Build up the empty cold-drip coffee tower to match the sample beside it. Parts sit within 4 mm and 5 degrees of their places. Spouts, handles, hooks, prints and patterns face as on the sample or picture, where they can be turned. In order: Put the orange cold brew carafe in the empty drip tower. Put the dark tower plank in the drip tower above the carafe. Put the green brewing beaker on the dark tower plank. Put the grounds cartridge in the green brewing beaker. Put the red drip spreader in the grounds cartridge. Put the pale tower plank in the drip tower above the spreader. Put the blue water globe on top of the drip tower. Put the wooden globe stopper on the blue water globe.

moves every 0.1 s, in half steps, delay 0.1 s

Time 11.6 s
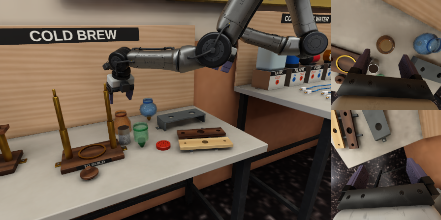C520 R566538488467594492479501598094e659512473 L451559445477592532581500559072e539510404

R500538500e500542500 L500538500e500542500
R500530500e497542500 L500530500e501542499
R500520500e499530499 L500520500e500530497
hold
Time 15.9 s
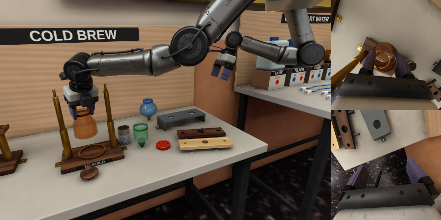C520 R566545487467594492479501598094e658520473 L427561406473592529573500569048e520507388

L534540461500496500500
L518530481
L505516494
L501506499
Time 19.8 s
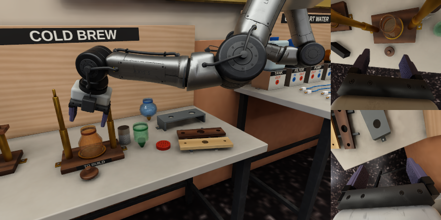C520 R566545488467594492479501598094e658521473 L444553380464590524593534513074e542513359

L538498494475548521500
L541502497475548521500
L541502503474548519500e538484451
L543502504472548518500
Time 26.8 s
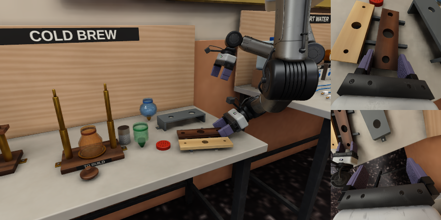C520 R566545488467594492479501598094e658521473 L553590433415553492491500600058e576525368

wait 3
L500486500
L499468499500498500500
L490448488500496500500
L475436477500494500500
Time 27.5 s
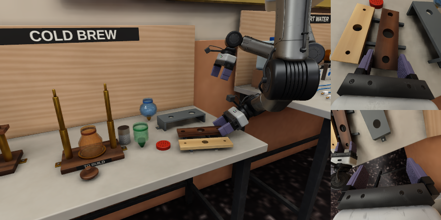C520 R566545488467594492479501598094e658521473 L553586433416553492490500600057e575523365

L455434463501490501500
L436438454500488503500
L426440453499488501500
L425440455499490501500
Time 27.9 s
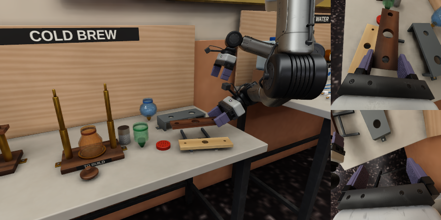C520 R566545488467594492479501598094e658521473 L544574426416553487484500599057e571520357

L424440459499492501500
L422438460499492501500e448466462
L421436465501492501500
L421438467501492501500
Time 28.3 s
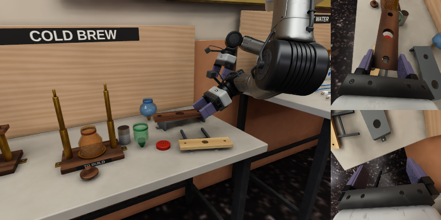C520 R566545488467594492479501598094e658520473 L528561417418553481477500597057e561513347

L421438470499492501500
L420438472499494501500
L418438473499494501500
L417440475500494500500
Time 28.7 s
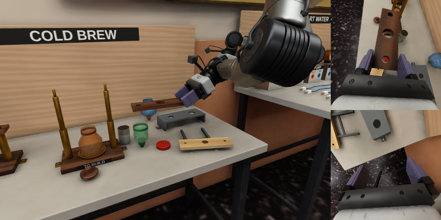C520 R566545488467594492479501598094e658520473 L508546409419553476472500596057e548504340

L416442479500494500500
L416442482500494503500
L413444485500494503500
L409448486499494501500
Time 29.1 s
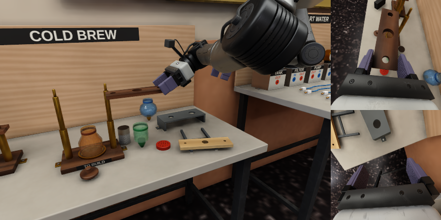C520 R566545488467594492479501598094e658520473 L490533405420553472467500594057e539497338

L406452489500494500500
L405456493500494500500
L401468501499492501500
L401480506500494503500
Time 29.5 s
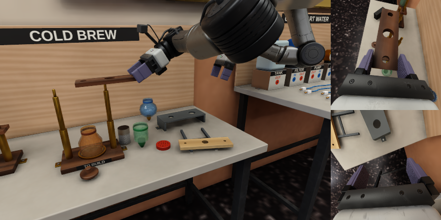C520 R566545487467594492479501598094e658520473 L469523403422553468463500593057e530493341

L411498513501494501500
L426514515500496500500
L452524516
L476524511
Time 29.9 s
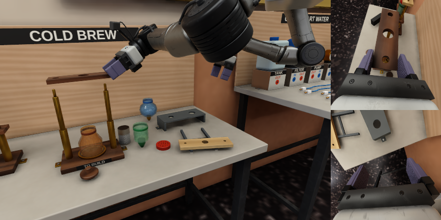C520 R566545488467594492479501598094e658520473 L451524405423553465459500591057e524495349

L493516504
hold
L500502500499498501500
hold
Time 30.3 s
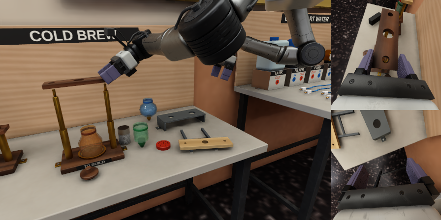C520 R566545488467594492479501598094e658520473 L450526406423553465459500591057e524496351

hold
hold
hold
L501510501501502501500
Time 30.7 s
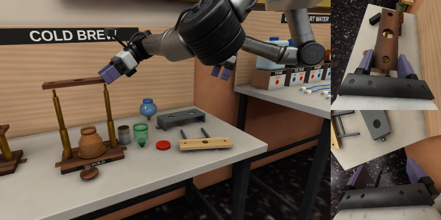C520 R566545488467594492479501598094e658520473 L450527406423553464458501591057e524496351

L500522503
L500530503
L500530503
L501526501
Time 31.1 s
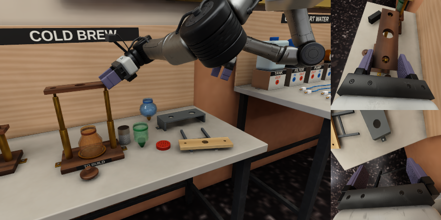C520 R566545488467594492479501598094e658520473 L450532407422553465459500591057e525498352

L500520500
L499514499
L499510499
hold
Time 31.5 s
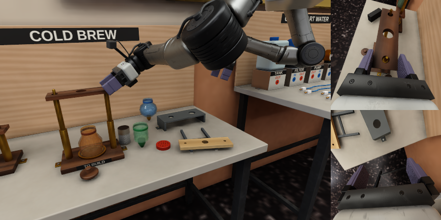C520 R566545488467594492479501598094e658520473 L449536407422553465459500591057e526499353

hold
hold
L500512500
L500526500
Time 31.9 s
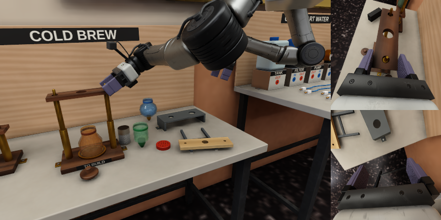C520 R566545488467594492479501598094e658520473 L449536407422553466459500591057e526499353

L501542501
L501550501
L501556499
L500554500
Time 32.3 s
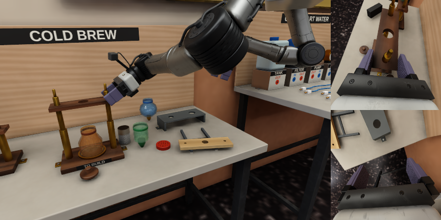C520 R566545488467594492479501598094e658520473 L450546407422553465459500591057e527501355

L500554500
L500554500
L500548500
L500536500
